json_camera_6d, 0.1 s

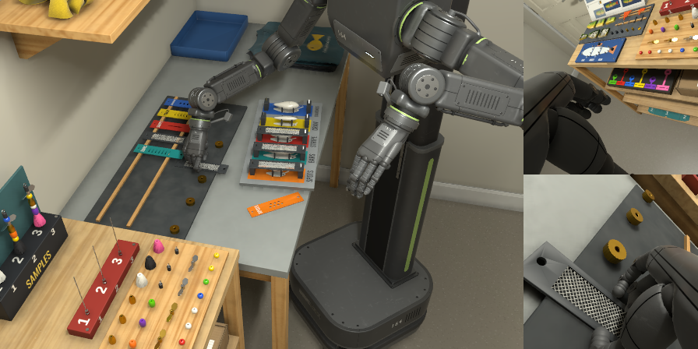R -179 -23 1728, 3 74 67, -25 65 -71, 21, tips 14 15 91, 14 61 91, 5 37 56, -8 34 51, -18 33 46. L 208 3 1120, 2 74 67, 77 -44 46, 81, tips 13 10 103, 18 -89 104, 3 -90 105, -11 -90 102, -24 -88 86. Base. Camera 1963, -2 -74 -67
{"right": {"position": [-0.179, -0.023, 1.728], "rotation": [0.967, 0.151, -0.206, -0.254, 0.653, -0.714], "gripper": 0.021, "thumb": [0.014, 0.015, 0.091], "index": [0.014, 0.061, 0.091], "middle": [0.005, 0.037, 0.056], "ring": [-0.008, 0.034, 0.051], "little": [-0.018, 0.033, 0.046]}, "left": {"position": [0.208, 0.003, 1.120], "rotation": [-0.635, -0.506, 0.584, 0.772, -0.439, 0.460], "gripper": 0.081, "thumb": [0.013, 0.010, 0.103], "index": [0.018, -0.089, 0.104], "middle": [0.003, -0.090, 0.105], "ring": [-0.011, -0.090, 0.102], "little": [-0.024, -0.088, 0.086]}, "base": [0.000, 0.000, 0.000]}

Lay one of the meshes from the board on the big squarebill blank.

{"right": {"position": [-0.179, -0.023, 1.728], "rotation": [0.967, 0.151, -0.207, -0.254, 0.653, -0.713], "gripper": 0.006, "thumb": [0.014, 0.020, 0.089], "index": [0.014, 0.054, 0.089], "middle": [0.005, 0.037, 0.054], "ring": [-0.008, 0.034, 0.049], "little": [-0.017, 0.034, 0.045]}, "left": {"position": [0.208, 0.003, 1.120], "rotation": [-0.635, -0.505, 0.584, 0.772, -0.439, 0.460], "gripper": 0.081, "thumb": [0.013, 0.010, 0.103], "index": [0.018, -0.089, 0.104], "middle": [0.003, -0.090, 0.105], "ring": [-0.011, -0.090, 0.102], "little": [-0.024, -0.088, 0.086]}, "base": [0.000, 0.000, 0.000]}
